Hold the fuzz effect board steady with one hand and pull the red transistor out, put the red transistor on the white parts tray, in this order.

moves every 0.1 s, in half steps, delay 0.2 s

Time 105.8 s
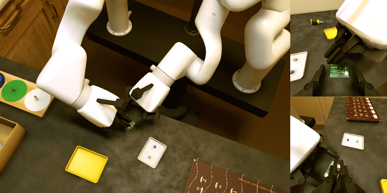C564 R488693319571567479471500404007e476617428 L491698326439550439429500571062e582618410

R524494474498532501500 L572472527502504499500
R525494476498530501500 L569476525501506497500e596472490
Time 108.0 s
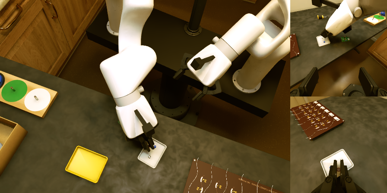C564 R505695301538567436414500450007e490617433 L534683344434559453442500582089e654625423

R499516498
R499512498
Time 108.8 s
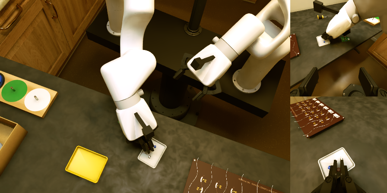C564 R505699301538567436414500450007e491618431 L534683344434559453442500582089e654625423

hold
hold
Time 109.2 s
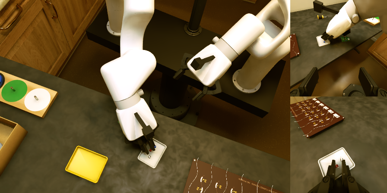C564 R505699301538567436414500450015e491618431 L534683344434559453442500582089e654625423

R497474503
R494458513
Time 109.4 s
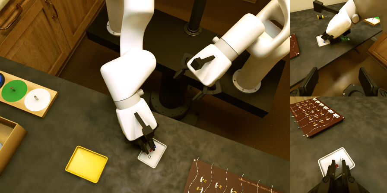C564 R505699301538567436414500450015e491618431 L534683344434559453442500582089e654625423

R486450526500500500540
R477444543500500500540
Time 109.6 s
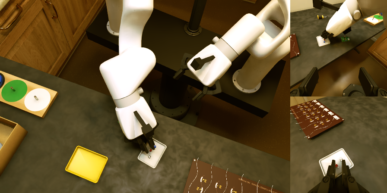C564 R505696301538567436414500450015e490617432 L534683344434559453442500582089e654625423

R470446552500500500540
R470450552500500500540
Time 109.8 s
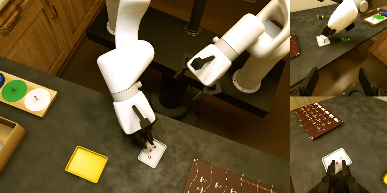C564 R503691304538567436414500450021e488615436 L534683344434559453442500582089e654625423

R476458545500500500540
R485470533502500499523
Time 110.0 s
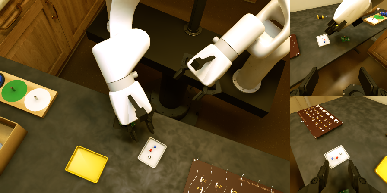C564 R500685310537567435413500450056e484611442 L534683344434559453442500582089e654625423

R487480522
R493490511
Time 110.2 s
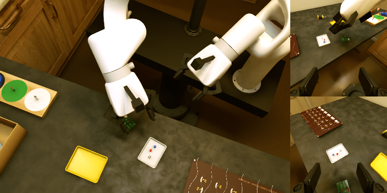C564 R498681314537566435413500450088e479609447 L534683344434559453442500582089e654625423

hold
hold
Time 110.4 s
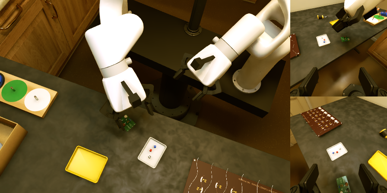C564 R496679316537567436413500450089e476608450 L534683344434559453442500582089e654625423

hold
hold
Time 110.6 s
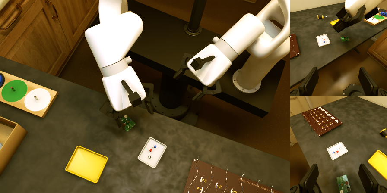C564 R496680316537567436413500450089e476608451 L534683344434559453442500582089e654625423

R500500500
hold
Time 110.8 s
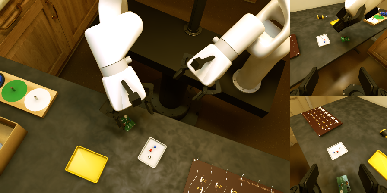C564 R496679316537567436413501450089e476608451 L534683344434559453442500582089e654625423

hold
hold
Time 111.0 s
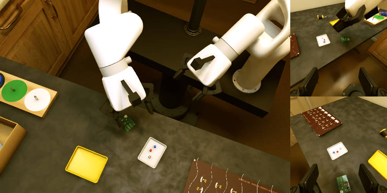C564 R496679316537567436413501450089e476608451 L534683344434559453442500582089e654625423

hold
hold
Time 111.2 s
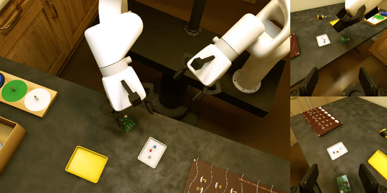C564 R496679316537567436413501450089e476608451 L534683344434559453442500582089e654625423

done
